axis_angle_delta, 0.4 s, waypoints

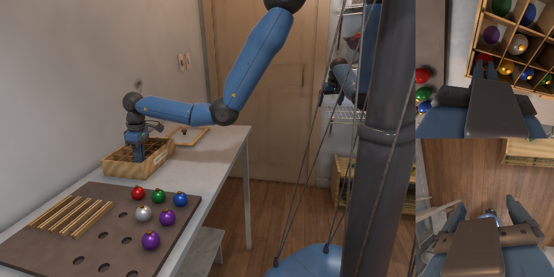R 412 -432 81, 29 -19 -94, -54 -84 0, 94. L 418 618 69, 8 8 -99, 76 -65 0, 11. Base. Camera -489 751 477, 84 -40 -37, -46 -88 -9

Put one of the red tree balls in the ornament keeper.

right position: 0.0 0.0 0.0
left position: 0.0 0.0 -0.2; gripper: 2.6
base: 0.0 0.0 0.0
